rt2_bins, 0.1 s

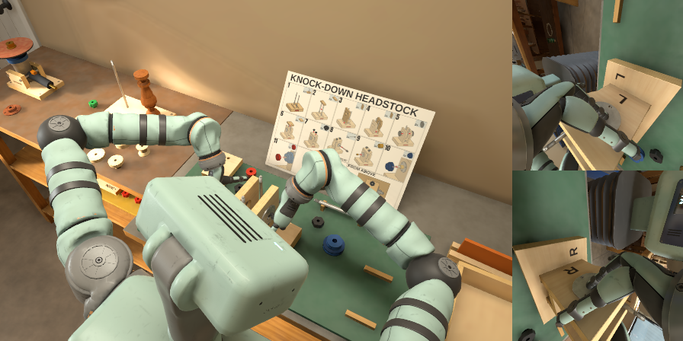R 413 94 154, 21 66 -72, -92 -11 -37, 81, tips 30 -22 98, 19 34 102, 8 121 93. L 417 185 147, 31 -66 -68, 89 -3 45, 81, tips 30 24 96, 17 -31 101, 9 -126 89. Base. Camera -63 -168 908, 58 36 -74, 50 -87 -3

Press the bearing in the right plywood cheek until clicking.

0 128 128 128 128 128 128 0 128 128 128 129 129 129 128 128 128 128 128 128 128 128 128 0 128 128 128 128 128 128 128 129 128 128 128 128
